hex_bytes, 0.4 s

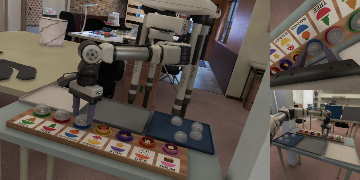R -119 358 691, 0 100 0, -83 0 56, 57. Base. Camera 411, 6 32 95, 98 -17 0

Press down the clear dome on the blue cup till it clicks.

80F7F971D800800800D7C800800800
